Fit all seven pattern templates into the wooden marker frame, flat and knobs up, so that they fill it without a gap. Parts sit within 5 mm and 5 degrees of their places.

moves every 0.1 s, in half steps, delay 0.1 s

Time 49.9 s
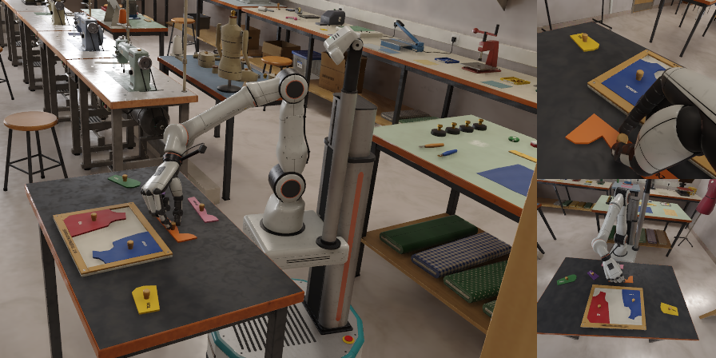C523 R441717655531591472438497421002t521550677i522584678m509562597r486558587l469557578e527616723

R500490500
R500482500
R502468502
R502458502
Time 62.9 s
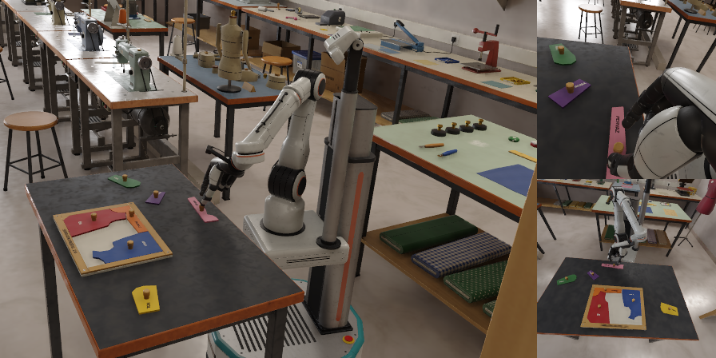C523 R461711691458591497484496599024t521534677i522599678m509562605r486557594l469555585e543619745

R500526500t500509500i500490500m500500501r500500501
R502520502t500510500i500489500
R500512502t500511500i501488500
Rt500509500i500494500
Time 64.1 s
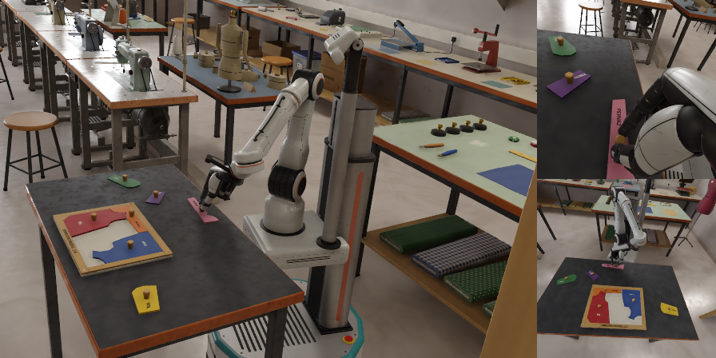C523 R460716691458591497484496599003t521548677i523582679m509562599r486557588l470557579e541619743

R500492502
R500482502
R500468502
R496460498t500505499m500500499r500501499l501500499
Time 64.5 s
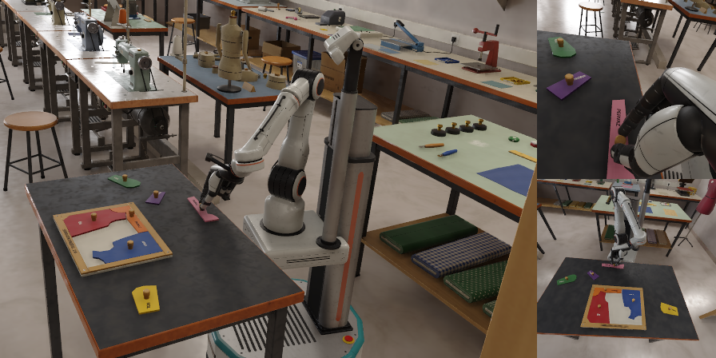C523 R461714691458591497484496599003t522548677i523582679m509562598r486558587l469557579e542619745

R485462485
R470470468500500500500
R453474449
R439476435500498502500
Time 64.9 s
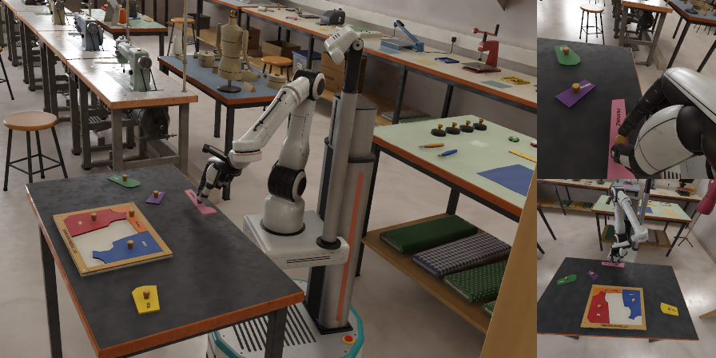C523 R456706686458591497484496599003t521548677i523582679m509562598r486558586l470557578e540618739

R432484424
R428494420500496502500
R426500420
R428500420
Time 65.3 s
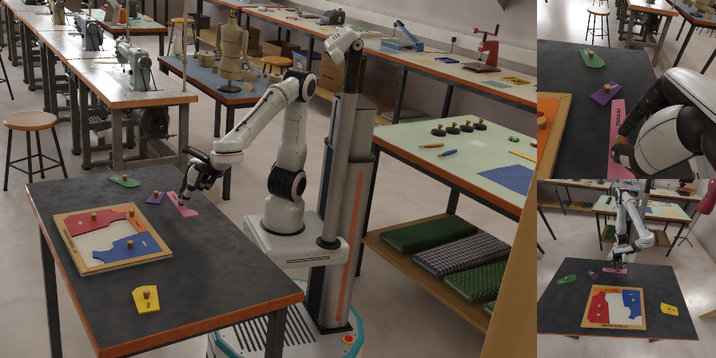C523 R441703670458591497483495598003t521548677i523582679m509562598r486558586l470557578e528616720

R428500420498496502500
R428500422
R428498420498496504500
R430498420498496504500
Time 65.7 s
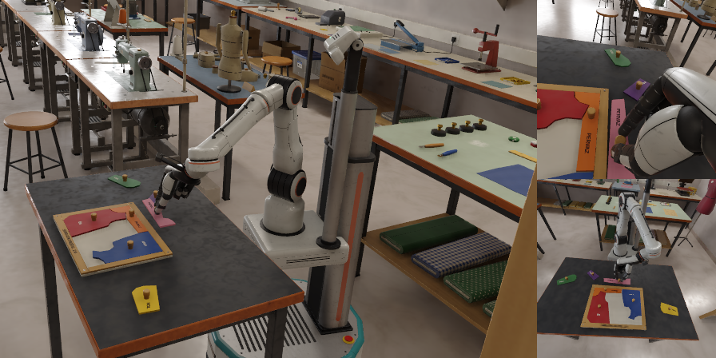C523 R425704652459591497482495598003t521548677i523582679m509562598r486558586l470557578e516620702

R430498422498494502500
R428498422
R430498422498496504500
R428498420
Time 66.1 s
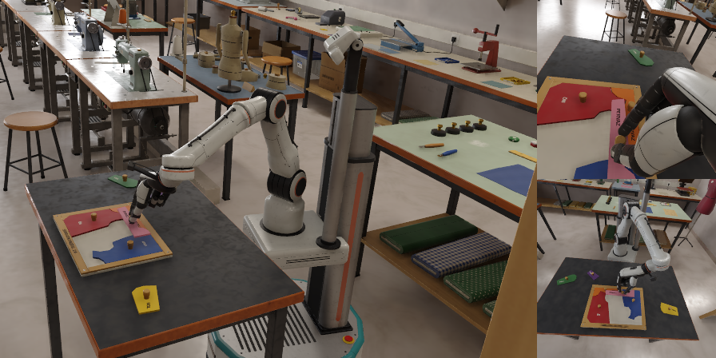C523 R409704635459591497480494598003t521548677i523582679m509562598r486558586l470557578e504630685

R430498422498496504500
R432498424
R439500433496496504500
R451502445498494504500
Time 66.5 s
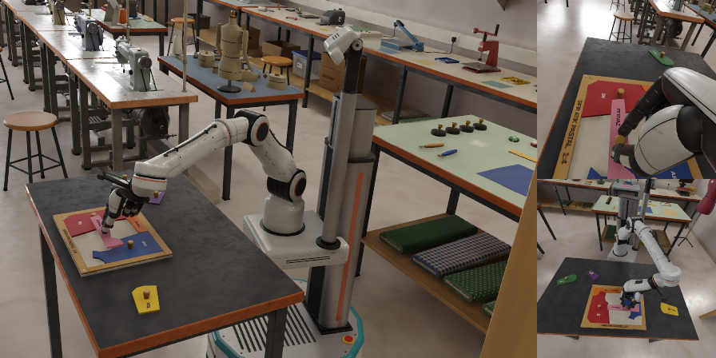C523 R394704617458591497479494598003t521548677i523582679m509562598r486558586l470557578e492647670

R468508462
R481516477
R491522489
R498524498
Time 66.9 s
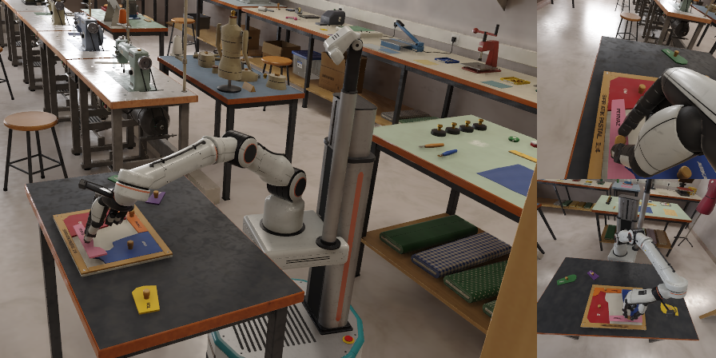C523 R387707610457590496477494597003t521548677i523582679m509562598r486558586l470557578e487656665

R502516502t502505499m500500499
R502502502
R502496502498500500500
hold
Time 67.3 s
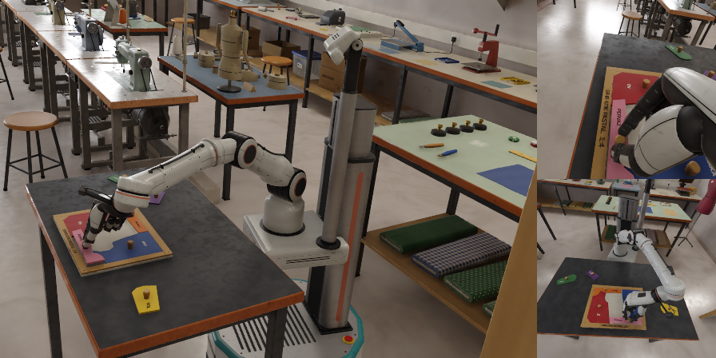C523 R387710610457590495477494597003t522548677i523582679m509562597r486558586l470557578e488655665

R500498502
R502504500500498500500
R504508500
R504508500
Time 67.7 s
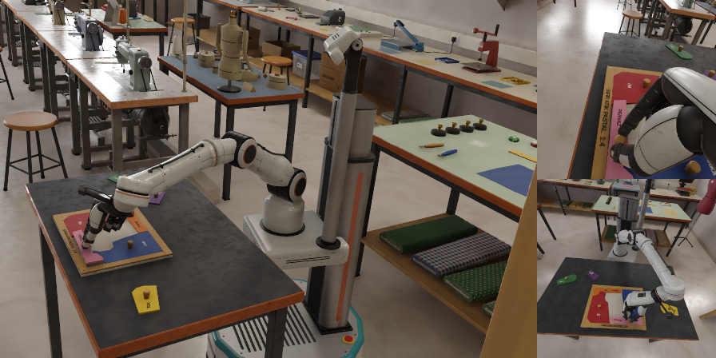C523 R387711609457590494476495597003t522548677i523582679m509562597r486558586l470557578e488655665

R502506500
R502508502
R502506502
R500504500498498500500
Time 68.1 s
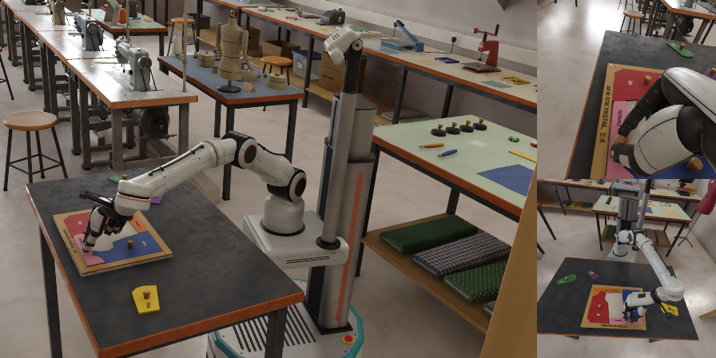C523 R387713609457590494476495597003t523548677i523582679m509562597r486558586l470557578e488655665

R500504498
R500504498
R500504500
Rt499504499
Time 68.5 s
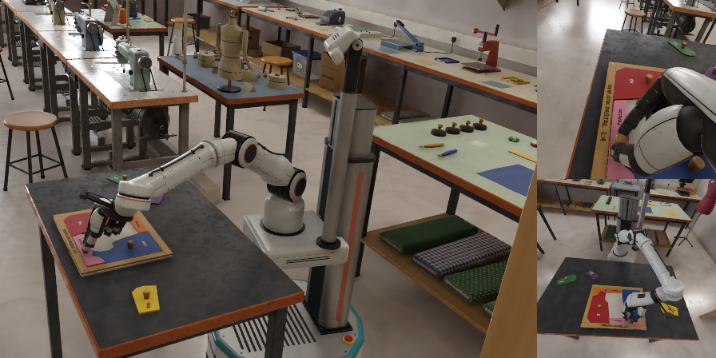C523 R387714609457590493476495597002t523549677i523583679m509562597r486558586l470557578e488655665

hold
hold
R502496500
R502488500
R502482502
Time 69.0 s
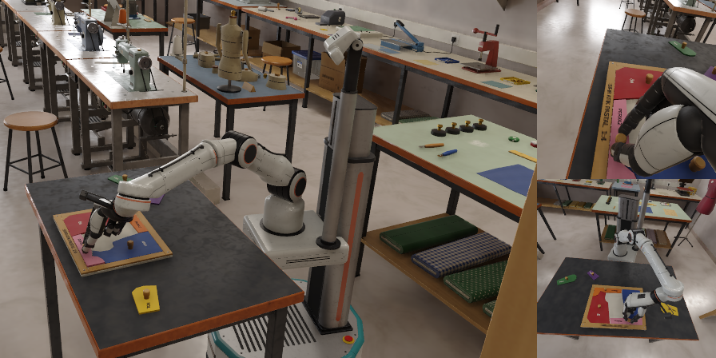C523 R387714609457590493475496597002t522549677i523583679m509562597r486558586l470557578e488655665

R500480504
R500486502
hold
R502498502
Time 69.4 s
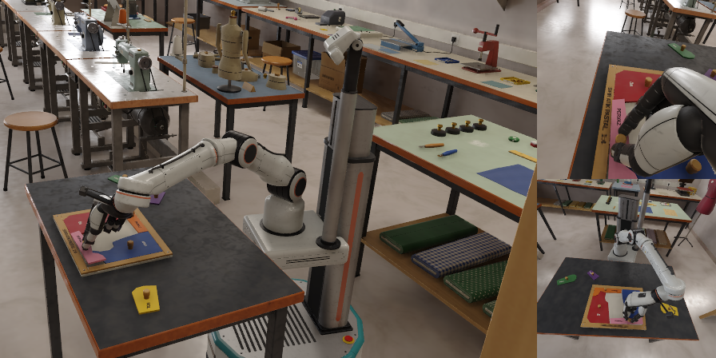C523 R387711608457590493475496597002t522549677i523583679m509562597r486558586l470557578e488655665

hold
R502498504
R504502504500504504500
R504508506500506508500
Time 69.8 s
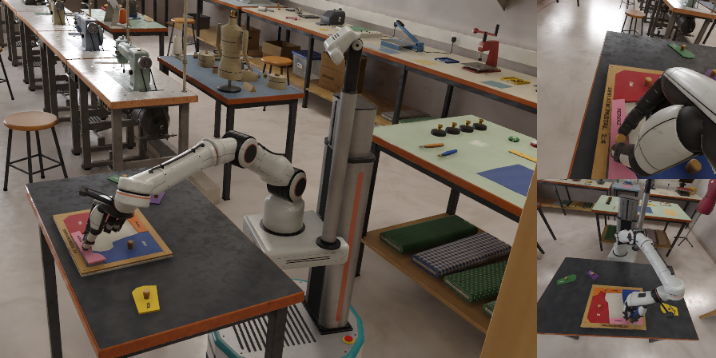C523 R387711609456590494476495597002t522549677i523583679m509562597r486558586l470557578e488654665

R504510506500506506500
R502508504
R502506502
R502506502
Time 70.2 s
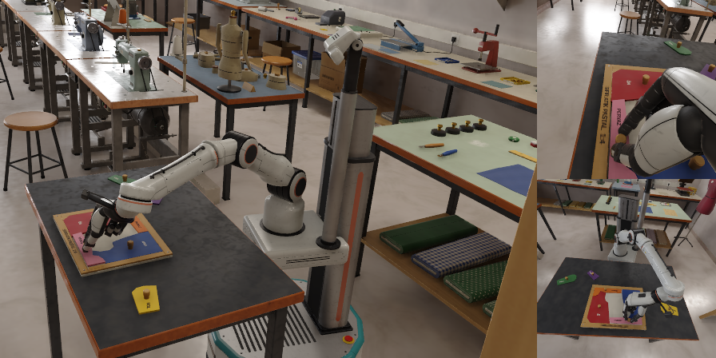C523 R387714609454588495479495598002t522549677i523583679m509562597r486558586l470557578e488655665

R500504500500498500500
R500502498
R500500500
R500500502
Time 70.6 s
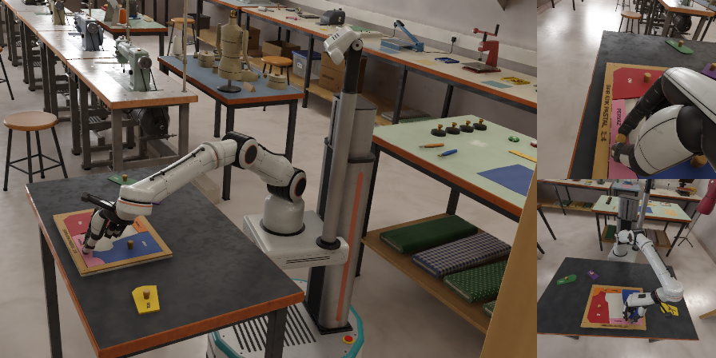C523 R387715609454588495478495597003t522548677i523583679m509562597r486558586l470557578e488655665

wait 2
Rt500502499i500497499
R502498502t500499500i500499500
Ri500501500
Rt500499500i500502500
Rt500498500i500503500
Rt500497500i500503500
R500496502t500492500i499509500m500500503r500500503l500499502
Rt500488500i499513499
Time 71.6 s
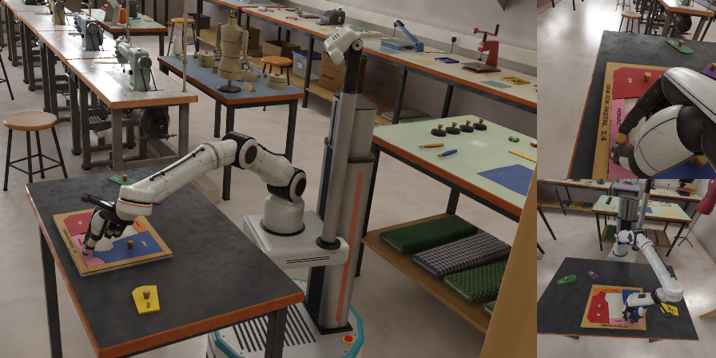C523 R387715609454588495478495597010t522543677i523588679m509562597r486558587l470557579e488655665

Rt500490500i499512499m500500503r500500503l500500502
Rm499500503r500500503l500500502
Rm499500503r500500503l500500502
Rm500500503r500500503l500500502
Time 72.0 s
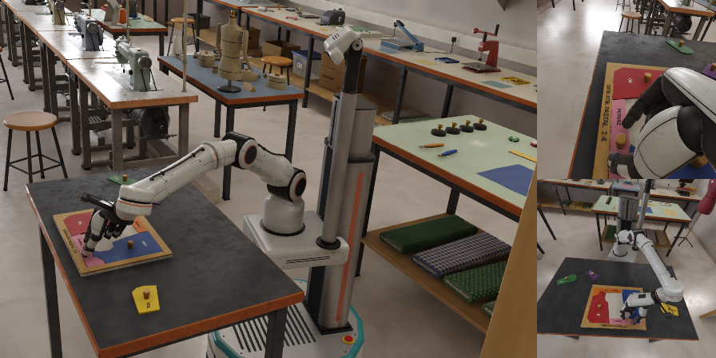C523 R387715609454588495478495597026t521534677i522600678m509562602r486558592l469556582e488655665

R502496502m500500503r500499502l501500502
R504496504i500499500m500500503r500499502
Rl501499501
Rl500499501
hold
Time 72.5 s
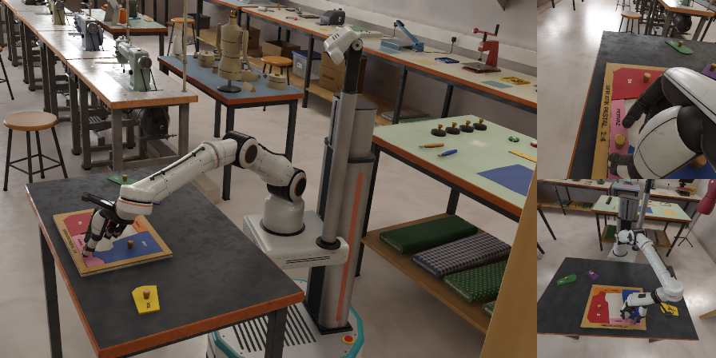C523 R387714609454588495478495597026t521533677i522600678m509562605r486557594l469555584e488655665

hold
R500494502
R500486502
R502472502
R504462500
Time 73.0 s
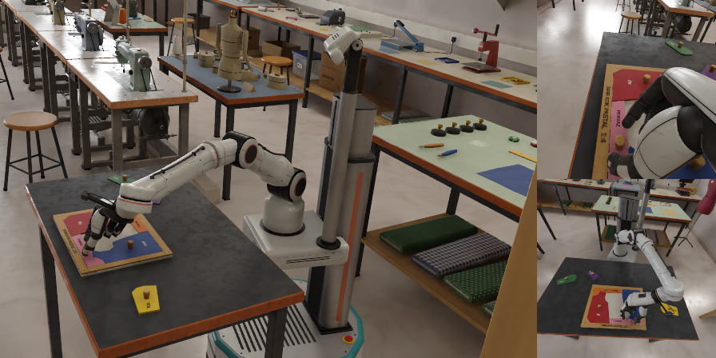C523 R387712609454588495478495597026t521533677i522600678m509562605r486557594l469555584e489654665

R515466489500496500500
R527478475500490500500
R546484458500486500500
R559484445500482500500
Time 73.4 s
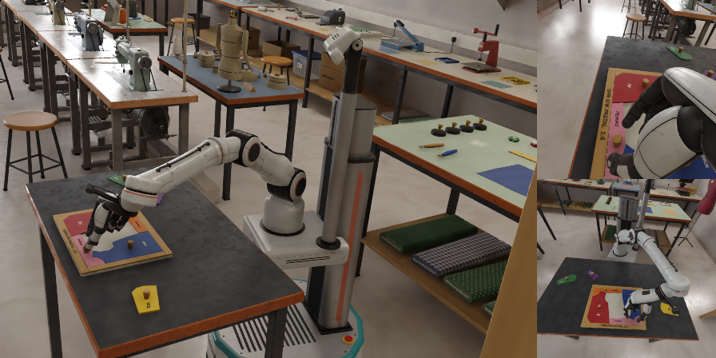C523 R393706603454589492472495596026t521533677i522600678m509562605r486557594l469555584e492652664

R569490436500478500500
R569494438498478500500
R573496438498478500500
R575496438498476498500
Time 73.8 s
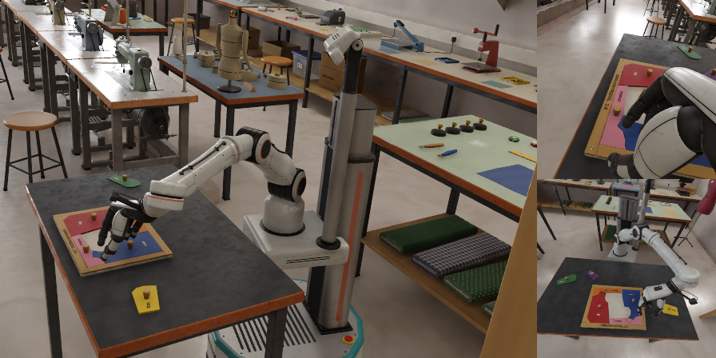C523 R408705588456589484457494590026t521533677i522600678m509562605r486557594l469555584e500649663

R577498440498476498500
R577498440498478498500
R579498442498478498500
R577500446500476500500
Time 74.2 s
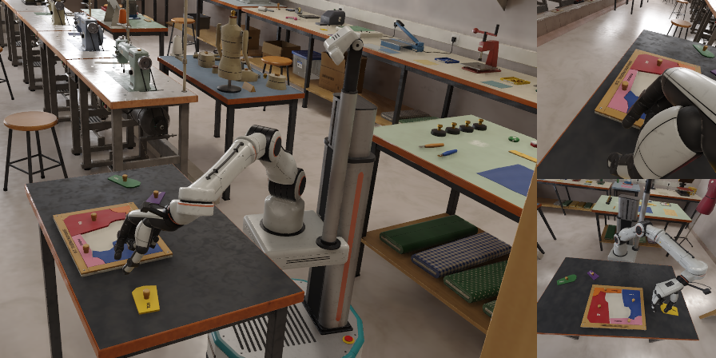C523 R425705574461589477442495581026t521533677i522600678m509562605r486557594l469555584e508646662

R571504452500478500500
R558508461498484498500
R544512472498488498500
R529514483498490498500
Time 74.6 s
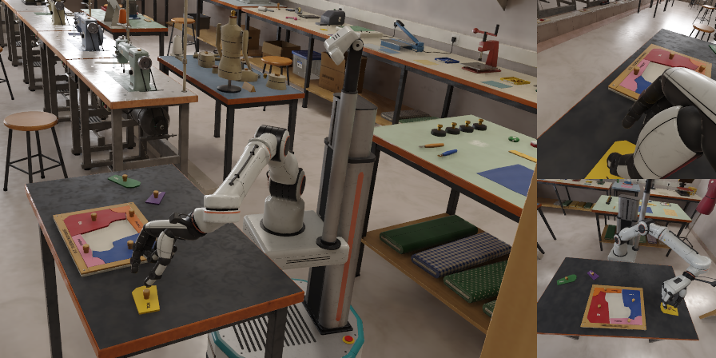C523 R438708565464589472432495573026t521533677i522600678m509562605r486557594l469555584e514646660

R514508493
hold
hold
hold
R500512502t500503500i500498500
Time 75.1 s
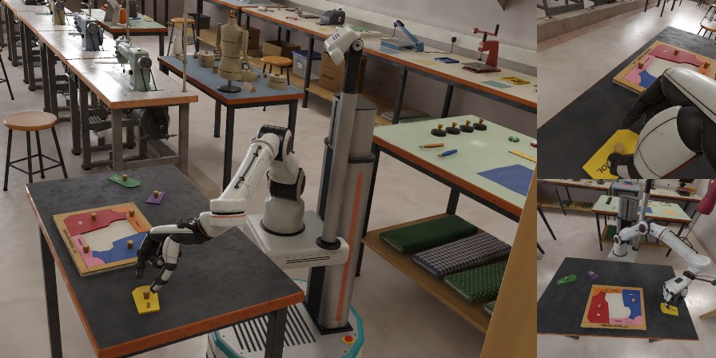C523 R440709563465589471430496572026t521533677i522600678m509562605r486557594l469555584e514645661

R498524502i500499500r500500499l501500500
R498530504t500504499i500497499m500500497r500501497l501501498
R500526504t500504500i500496500m500501500r499500500l501500500
R502518502t500509500i500491500m500500501r500500501l500500501
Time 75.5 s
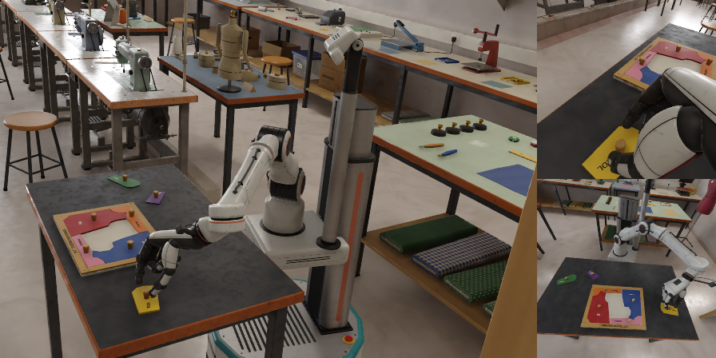C523 R439714563465589471430496572021t522537676i522598677m509562604r486558592l470556583e514646660

R502510502t500510500i500491500
Rt500511500i500489500
Rt500502500
Rt500502499i500497499m500500498r500500498l501500499
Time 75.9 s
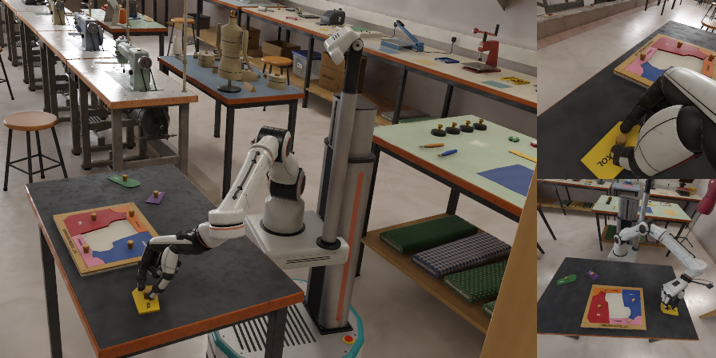C523 R439717563465589471430496572004t522549677i522586678m509562605r486557594l470556585e514646660

Rt500502499i500499499m500500496r500500496l501501496
Rt500505499i500498499m500500495r500500496
Rt500504500m500500495r500500496l500500496
Rm500500496r500501497l500500497
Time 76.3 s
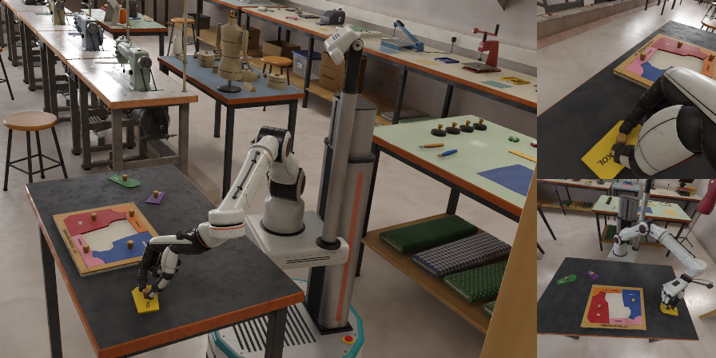C523 R439717563465589471430496572003t522549676i522585677m509562601r486557590l470556581e514646660

Rm500500497r500501497
Rt500502499
hold
R500494502
